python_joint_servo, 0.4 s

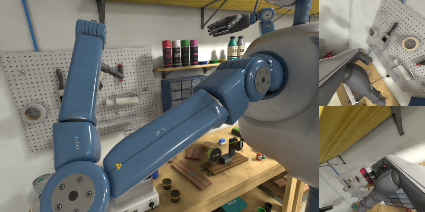R joints 63 44 2 124 -97 85 -94, 577 -216 1851, 15 92 -35, 98 -10 16, 136, tips 21 -15 175, 30 148 177, 6 149 178, -18 150 173, -40 147 146. L joints -3 66 48 128 76 -96 104, 559 535 1593, 54 -61 -58, -49 -79 38, 136, tips 21 16 175, 34 -148 177, 9 -149 178, -14 -57 94, -30 -56 85. Torso joints 711. Camera -216 677 1677, 85 -45 -27, -49 -87 -7
right.servo_j([1.106, 0.765, 0.028, 2.164, -1.686, 1.488, -1.648])
right.gripper.move(0.136)
right.move_thumb(0.021, -0.015, 0.175)
right.move_index(0.030, 0.148, 0.177)
right.move_middle(0.006, 0.149, 0.178)
right.move_ring(-0.018, 0.150, 0.173)
right.move_little(-0.040, 0.147, 0.146)
left.servo_j([-0.060, 1.149, 0.843, 2.229, 1.328, -1.672, 1.814])
left.gripper.move(0.136)
left.move_thumb(0.021, 0.016, 0.175)
left.move_index(0.034, -0.148, 0.177)
left.move_middle(0.009, -0.149, 0.178)
left.move_ring(-0.014, -0.057, 0.094)
left.move_little(-0.030, -0.056, 0.085)
torso.move(0.711)

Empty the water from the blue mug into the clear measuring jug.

right.servo_j([1.107, 0.765, 0.028, 2.163, -1.686, 1.488, -1.648])
left.servo_j([0.023, 1.065, 0.622, 2.206, 1.178, -1.695, 1.775])
left.move_thumb(0.021, 0.015, 0.175)
left.move_index(0.034, -0.149, 0.177)
left.move_ring(-0.015, -0.057, 0.095)
left.move_little(-0.030, -0.056, 0.086)
